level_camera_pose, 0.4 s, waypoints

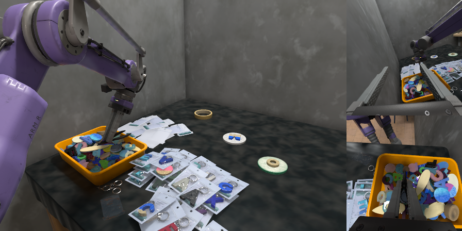R -235 353 683, -39 83 -40, -72 0 69, 13. L -465 127 583, 69 8 72, 69 21 -69, 80. Camera 451, -2 38 92, 100 4 0
R441588421461583460428500569013 L384532396569508572569521431080

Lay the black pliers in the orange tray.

R440597423464583457423500564009
